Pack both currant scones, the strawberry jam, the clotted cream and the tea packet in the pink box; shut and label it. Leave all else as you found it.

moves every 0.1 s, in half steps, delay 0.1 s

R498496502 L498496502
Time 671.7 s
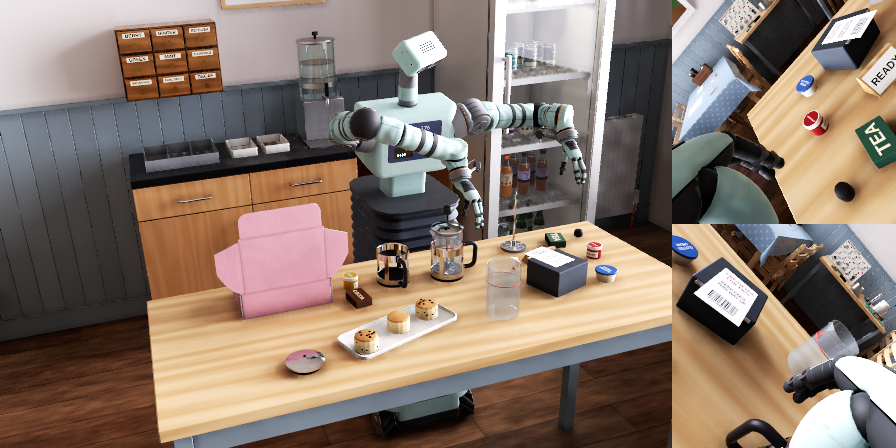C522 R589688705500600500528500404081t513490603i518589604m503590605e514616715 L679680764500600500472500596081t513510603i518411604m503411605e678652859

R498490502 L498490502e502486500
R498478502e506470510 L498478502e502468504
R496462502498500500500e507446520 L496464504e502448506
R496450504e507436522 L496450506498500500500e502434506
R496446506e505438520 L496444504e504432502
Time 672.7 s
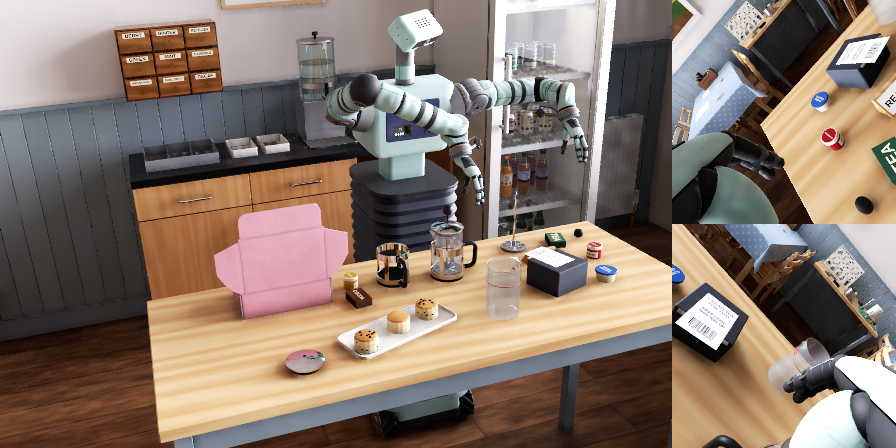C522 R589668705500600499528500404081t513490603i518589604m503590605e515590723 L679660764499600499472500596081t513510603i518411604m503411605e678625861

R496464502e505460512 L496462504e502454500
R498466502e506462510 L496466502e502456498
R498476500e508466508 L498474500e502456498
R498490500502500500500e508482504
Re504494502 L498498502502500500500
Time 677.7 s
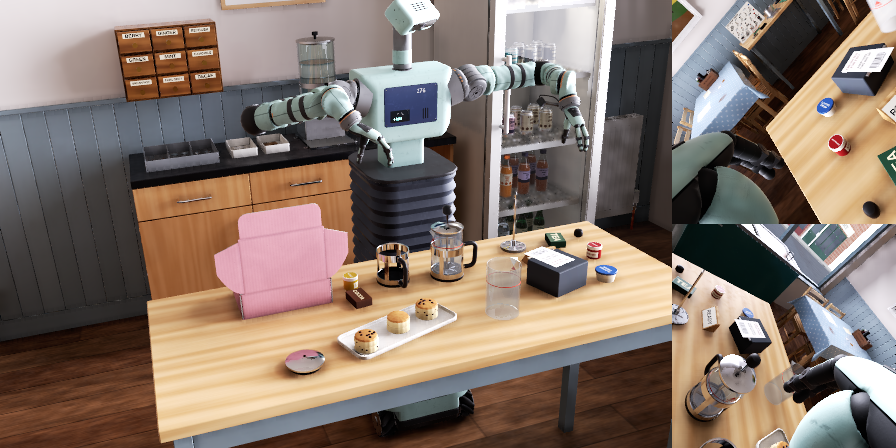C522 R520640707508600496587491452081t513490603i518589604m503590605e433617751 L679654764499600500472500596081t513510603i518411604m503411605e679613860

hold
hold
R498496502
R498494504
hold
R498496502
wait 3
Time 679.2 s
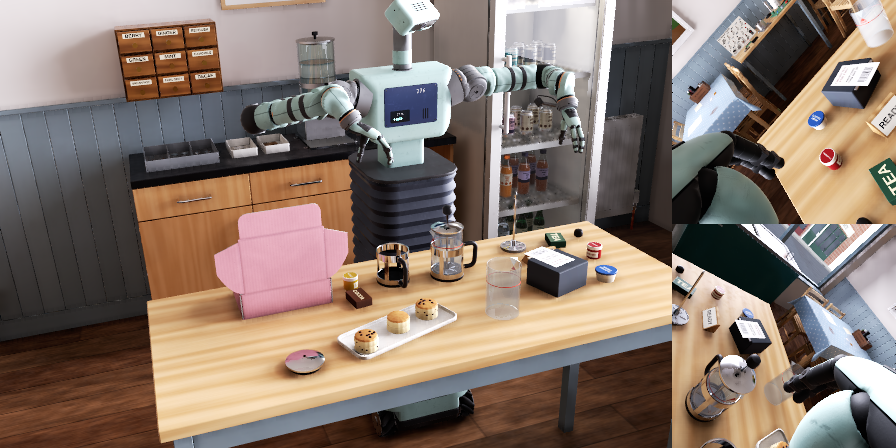C522 R519640707508600496587491452081t513490603i518589604m503590605e433616751 L671653758496600498485502599081t513510603i518411604m503411605e681618854

L432482457494534506500e513522445
L424476454492538504500e513520443
L420470456492540502500e511510434
L420470462494540500500
L423468468494540498500
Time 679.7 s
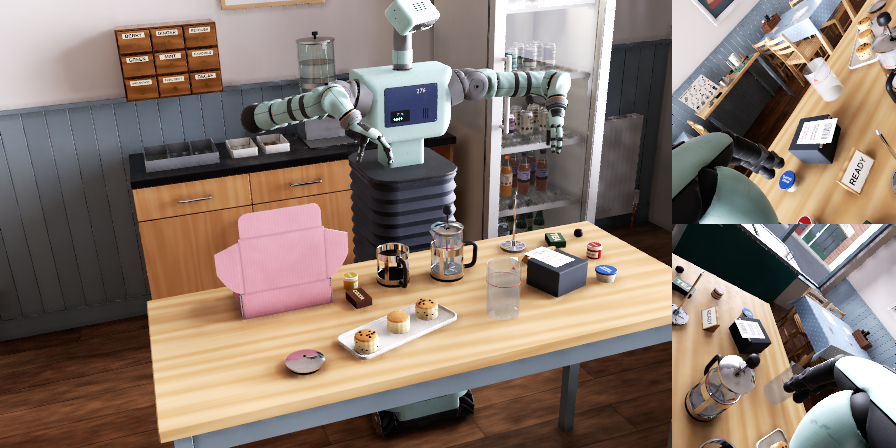C522 R519640707507600496587491452081t513490603i518589604m503590605e432616751 L653648747493600495517506598081t513510603i518411604m503411605e684621837

L431468475494538498500e505494442
L441472481494532496500e502486450
L453476488496524496500e500490456
L464480494498518498500e500490468
L480488499498512498500e499490482
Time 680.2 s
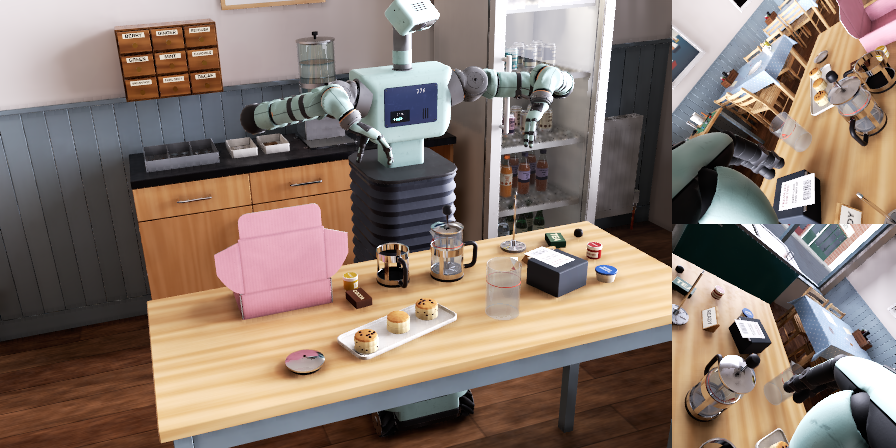C522 R519640707508600496587491452081t513490603i518589604m503590605e432616752 L636641740495600493545508589081t513510603i518411604m503411605e685618824

L492494502e500496496
Le500502498
hold
hold
hold
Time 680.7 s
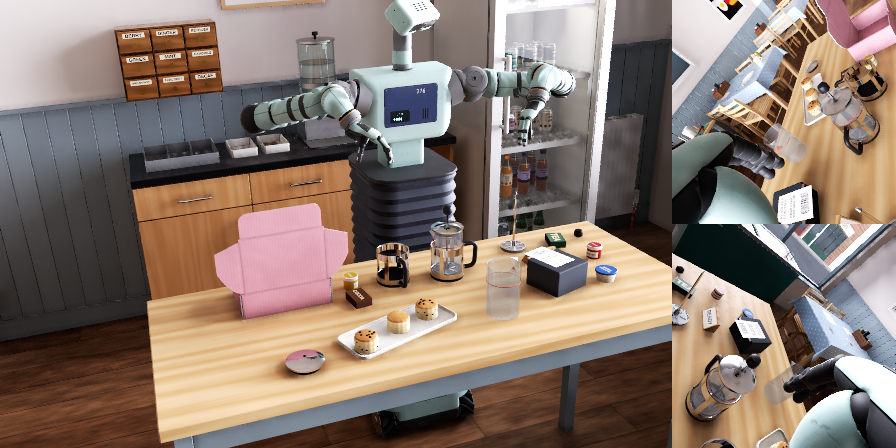C522 R519640707508600496587491452081t513490603i518589604m503590605e432616752 L635640740496600493548508587081t513510603i518411604m503411605e685617824

hold
L500496504
L500494504
hold
hold
hold
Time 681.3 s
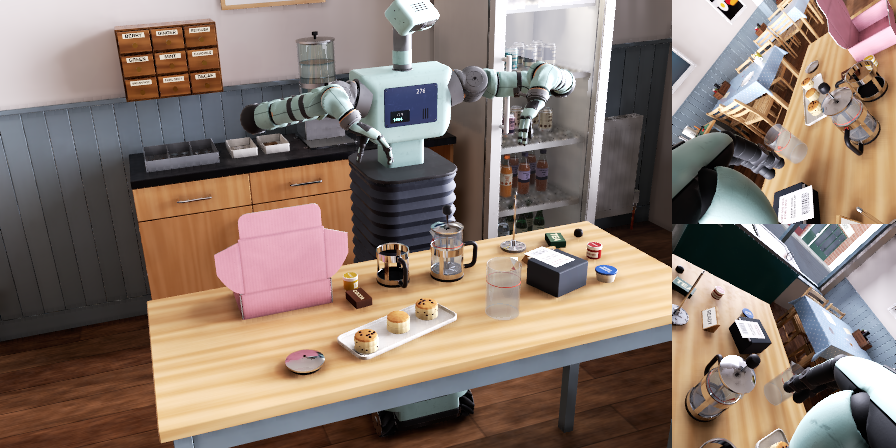C522 R519640707508600496587491452081t513490603i518589604m503590605e432616752 L635640740496600493548509587081t513510603i518411604m503411605e685617824

B501502501
B504509505
B509519511
B514529517
B517539522
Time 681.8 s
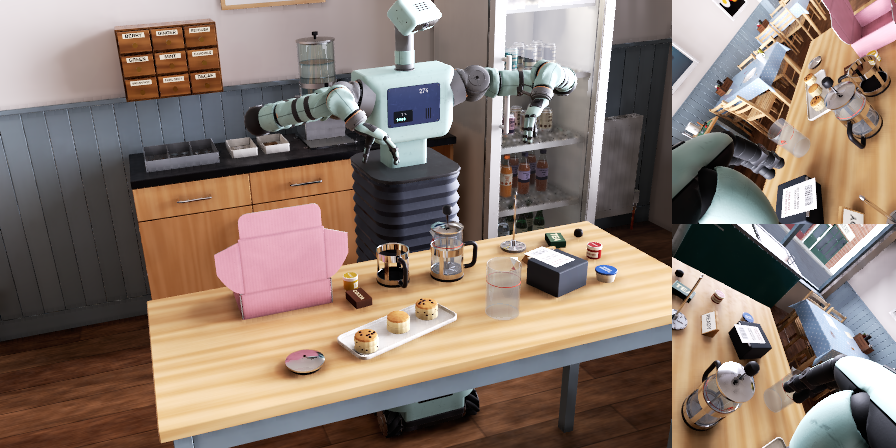C522 R529640705508600496589491454081t513490603i518589604m503590605e443616746 L644639742497600492545508589081t513510603i518411604m503411605e693617827

B521547526
B523553530
B525557532
B526559533
B525558533
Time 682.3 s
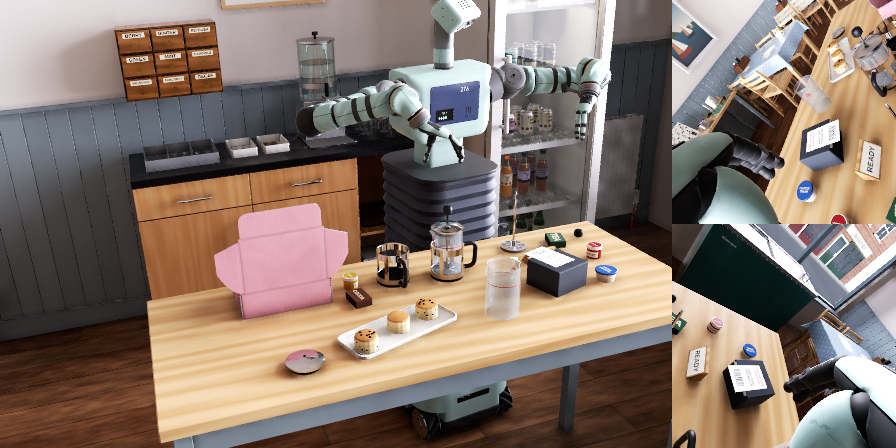C522 R577640700508600497593491465081t513490603i518589604m503590605e484616732 L686640750497600492535508593081t513510603i518411604m503411605e723617840

B524556532
B523552530
B521547527
B517539522
B513529517
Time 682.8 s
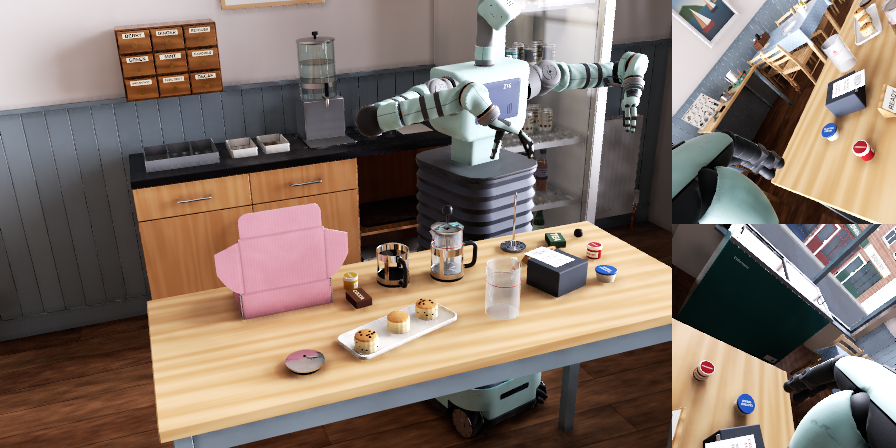C522 R620640701508600498597492475081t513490603i518589604m503590605e523616722 L724640762497600492524509597081t513510603i518411604m503411605e750617856

B509519511
B504509505
hold
hold
hold
